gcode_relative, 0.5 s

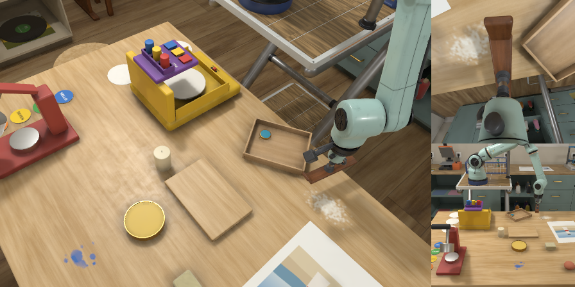R 475 437 61, 0 0 -100, -2 -100 0, 0. Camera 1031 604 797, -41 -44 -80, -78 63 5

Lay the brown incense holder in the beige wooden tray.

G91 G1 X12.8 Y-107.3 Z1.1 A-0.2 B0.2 C-6.3 S0.0
